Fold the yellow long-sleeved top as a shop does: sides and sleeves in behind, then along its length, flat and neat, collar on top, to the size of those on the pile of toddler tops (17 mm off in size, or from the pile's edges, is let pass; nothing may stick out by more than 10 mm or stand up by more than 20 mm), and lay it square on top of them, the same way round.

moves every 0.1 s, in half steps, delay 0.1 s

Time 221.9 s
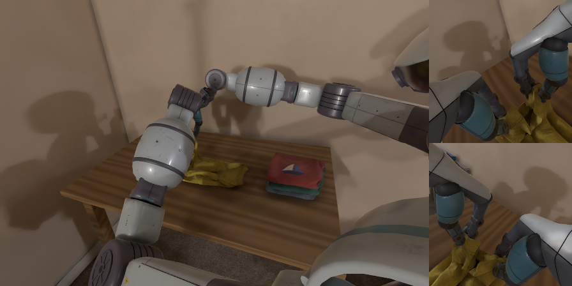C528 R469604460498598481401501514004t522544653i532567655m506569654e604566437 L460604437510598515583500444001t522457655i531436655m506435654e448612320

R525492491 L525490491502500501500
R533492488e540494506 L532490487
R539490487499500502500e546492507 L538492484
R542492484 L542494484500500500500
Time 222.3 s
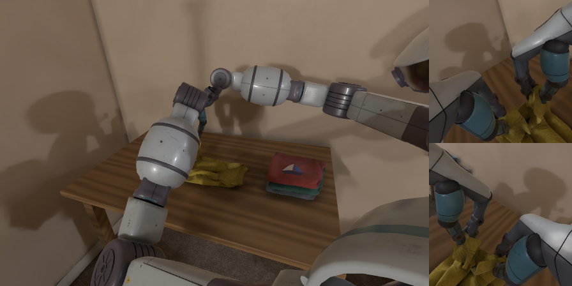C528 R475602458497598481401500514004t522544653i532567655m505569654e612566439 L466602435510598516583501444001t522457655i531436655m506435654e449613320

R545498483499500502500 L545496483502500501500e505504503
R545502483 L545500483
R545506483499498502500 L543506482501500503500
R545514483500498504500 L545514483
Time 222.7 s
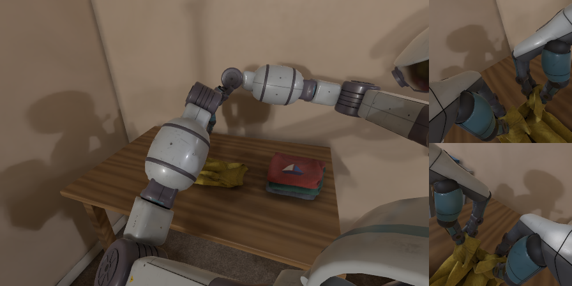C528 R485602455495598481401498514004t522544653i532567655m505569654e624567439 L476602431509598517583502444001t522457655i531436655m506435654e451615321

R544520485 L544520485501500503500
R542524484499500502500 L544524485501500503500
R540524485498500504500 L540526485501500503500
R539526487500500504500 L537528486501500503500
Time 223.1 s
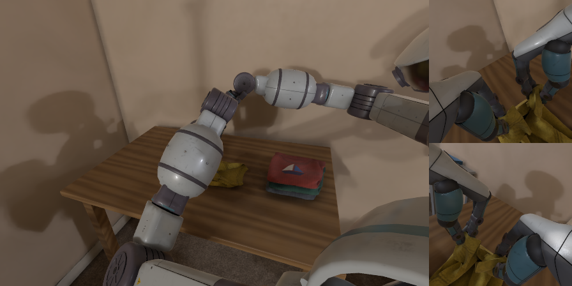C528 R494606451493598482401495514004t521544653i532567655m505569654e635571438 L485606428507598519583505445001t522457655i531436655m506435654e454619321

R539530487500500504500e549510492 L536528488503500504500
R534530487500500504500 L535530489503500504500
R531530489500500504500 L531532489e505516491
R524530493 L524528490501500503500
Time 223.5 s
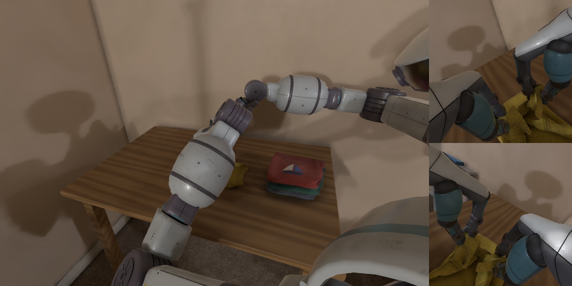C528 R502612449489598482401492514004t521544653i532567655m505569654e645574437 L493612425504598521583508445001t522457655i531436655m506435654e456623319

R517524493499500502500 L517524493501500503500
R512516495499500502500 L514516496
R508510498 L508512498
R503504499501498503500 L503504499502500501500
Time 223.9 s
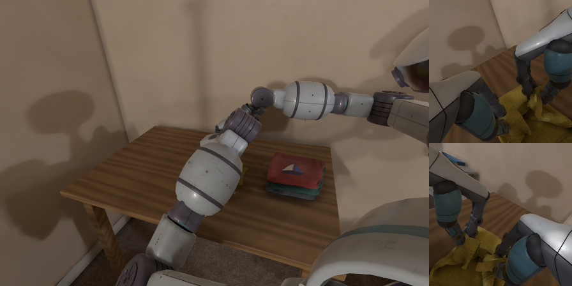C528 R505617447488598482402490514004t521544653i532567655m505569654e649576436 L496617424503598521583510445001t522457655i531436655m506435654e457625318

L500502500
R500500500500500500500
hold
hold
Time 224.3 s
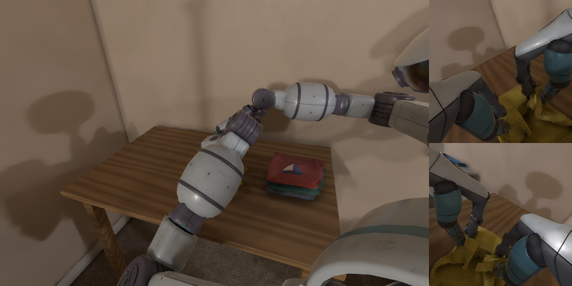C528 R505617447487598482402490514004t521544653i532567655m505569654e649576436 L496617424502598522583510445001t522457655i531436655m506435654e457626317

hold
R503504499 L503502499499502502500
R506506497501500503500 L506506497501506503500
R512512495 L511512497501510503500
R514514494502500505500 L514516494503512504500
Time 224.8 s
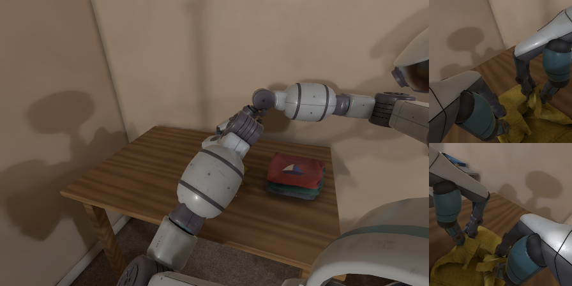C528 R506618447486597482402488514004t521544653i532567655m505569654e651577435 L497618424502598522581512443001t522457655i531436655m506435654e456626316

R515516492502500505500 L515516492503512504500
R518516492502500505500 L516516491503512504500
R520516492501500507500 L518514492504514505500
R522514493 L521514491504514505500
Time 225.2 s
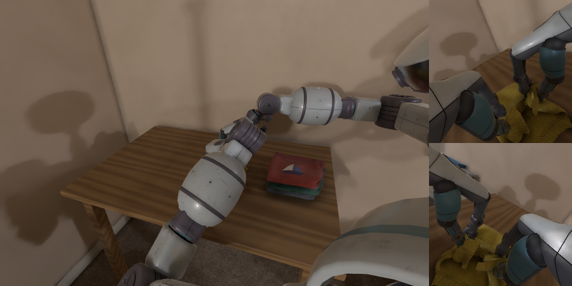C528 R510622446482597484402485514003t521544653i532567655m505569654e657580433 L501622422501597524575515436001t522457655i531436655m506435654e455628312

R520512492499500506500 L520512492505514503500
R520510492501500507500 L518512492505512503500
R515508492 L514508494504510502500e491500486
R511504497501500503500e514494496 L511504497502506501500
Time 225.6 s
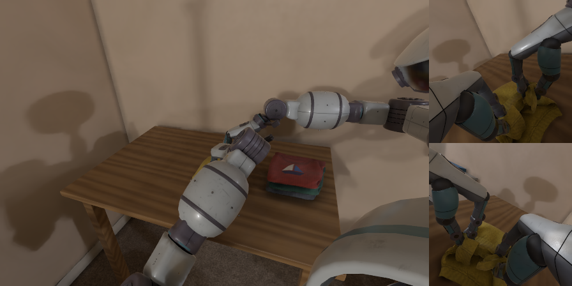C528 R514624444478596484403480514003t521544653i532567655m505569654e663581431 L505624420500596527568520429000t522457655i531436655m506435654e454629308

hold
hold
hold
hold
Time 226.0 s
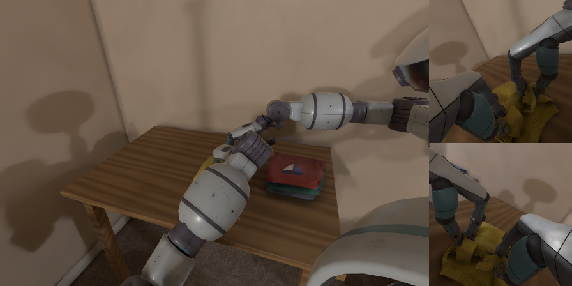C528 R514625444477596484403479514003t521544653i532567655m505569654e664580431 L506625420500596528567520428000t522457655i531436655m506436654e454629308

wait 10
R503500499t503523492i497484493m501494497 Lt501483494i498510496m500503498
Rt501509496i498497497m500503499 L501500498t500495497i499495501m499493500
Rt500491500i498515501m500513500 Lt499509499i499482501m500488500
Rt500483501i499516500m500517500 Lt499515499i500476500m500483500
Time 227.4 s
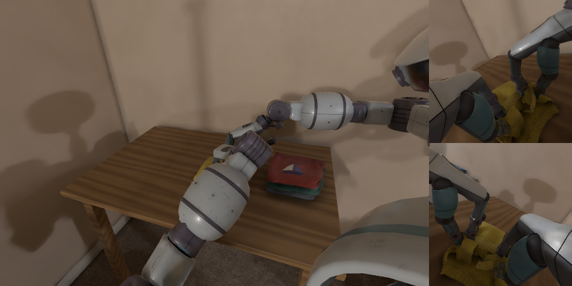C528 R515625444477596484403479514008t521544652i530572655m506574654e664580431 L506625420500596528567520428007t522458653i530432656m506430654e454629308

R502500501499500497500t500481502i499519500m500517501 Lt500517500i500478498m500485500
Rt500489501i500511499m500509501 Lt500509500i500488498m500487500
R500498500499498497500t500497500i500505500 L500498500498500499500
R498496499499498497500
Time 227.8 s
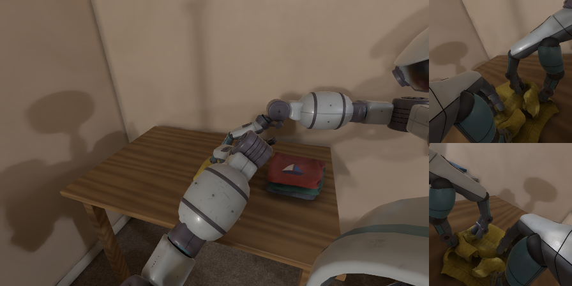C528 R515625444479596484403481513042t521527654i530589655m506589655e664580431 L506624420501596527567520428041t521473653i530411654m506412654e454629308

R497492501500500496500i500499500m500499500 L499494502496500498500
R496490503498502495500 L496490503496500495500
R495486502498500495500 L495486502496500495500
R495486502499500493500 L495486502496500495500
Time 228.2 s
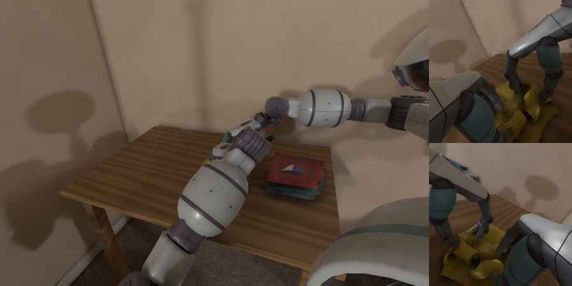C528 R514623444482597483402484514041t521527653i530588655m506588655e661579432 L505623420503597524567516428041t521473653i530411654m506411654e454628310

R492484502499500493500 L494484503496500495500
R491482504500500496500 L493482505496498495500
R488480505500500496500 L487480507495498497500
R486480506498500495500 L486480506495498497500
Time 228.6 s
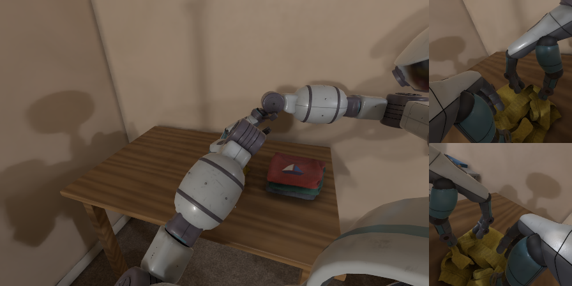C528 R513619445486597483402488514040t521527653i530588655m506588655e658577433 L503619421506598521568511428041t521473653i530411654m506411654e454626312

R483480507498500495500 L483480507497496496500
R481482506499500493500 L483482507497496496500
R478486507501500494500 L480486508496496495500
R477488508501500494500 L479488509496496495500
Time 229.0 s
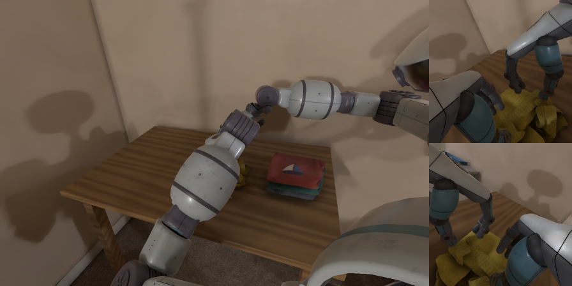C528 R509615446491598482401493514040t521527653i530588655m506588655e651574435 L500615422508598518570507429041t521473653i530411654m506411654e454624315

R475490509499500493500 L476490512496496495500
R471492512499500493500 L471492512496496495500e490484506
R468494513499500493500e459484510 L468494513496498495500
R468496513499500493500 L468494513496498495500
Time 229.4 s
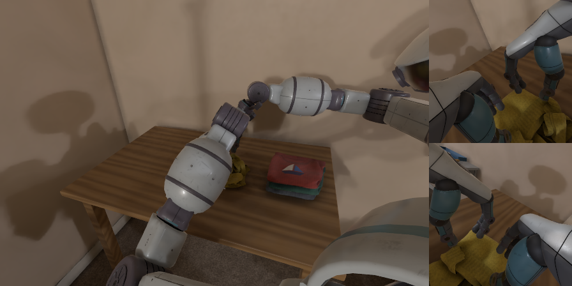C528 R503613448496598481401498514040t521527653i530588655m506588655e642572437 L494613425511598515572502431041t521473653i530411654m506411654e452621316

R480498508 L480496508497498496500
hold
R502498501
hold
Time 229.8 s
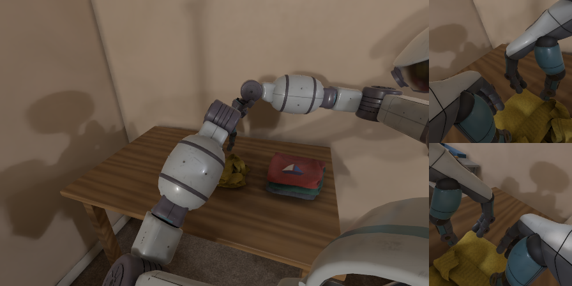C528 R501613449498598481401500514040t521527653i530588655m506588655e639571438 L492613426513598514573500432041t521473653i530411654m506411654e452621316

hold
hold
Lt499496501
Lt501485497
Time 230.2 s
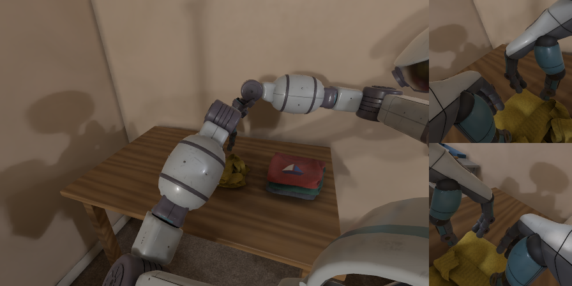C528 R501613449498598481401500514040t521527653i530588655m506588655e639571438 L491613426513598514573500432041t521472654i530411654m506411654e452621316

Lt502484496
Lt503485496
Lt503485495
Lt503486494
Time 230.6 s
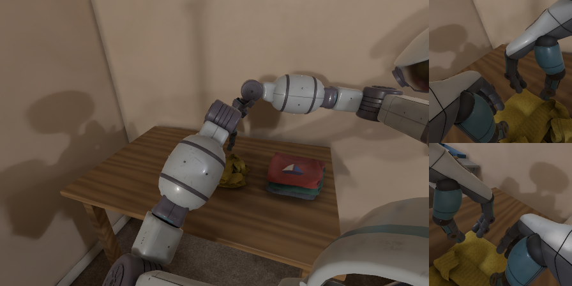C528 R501613449498598481401500514040t521527653i530588655m506588655e639571438 L492613426513598514573500432022t524453649i530411654m506411654e452621316

Lt503486494
Lt503486493
Lt503487492
Lt503487492
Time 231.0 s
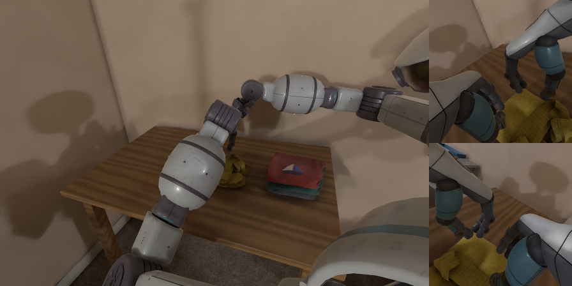C528 R501613449498598481401500514040t521527653i530588655m506588655e639571438 L492613426513598514573500432004t527435641i530411654m506411654e452621316

Lt503488491
Lt502490493
Rt501509500 Lt502492495
Rt501515499 Lt501494497
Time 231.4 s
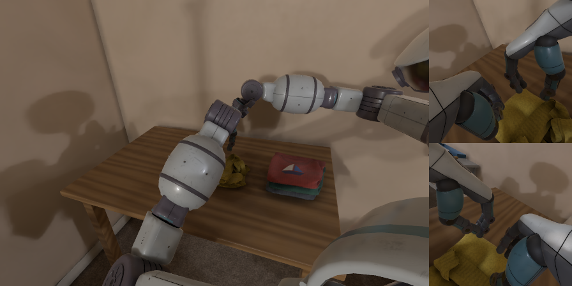C528 R501613449498598481401500514039t521529653i530588655m506588655e639571438 L492613426513598514573500432000t530422632i530411654m506411654e452621316

Rt504525493 Lt501494498
Rt504526491 Lt501495498
Rt505525490 Lt501494497i500501500
Rt505523487 Lt501494496
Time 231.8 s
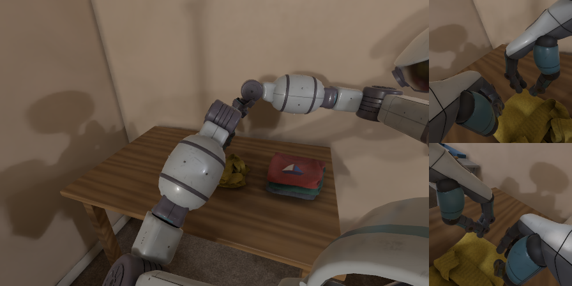C528 R501613449498598481401500514009t526559645i530588655m506588655e639571438 L492613426513598514573500432000t531417630i530410654m506411654e452621316

Rt505522486 Lt501494496
Rt505520484 Lt501494496
Rt504517486 Lt501494496
Rt503513489 Lt501493495
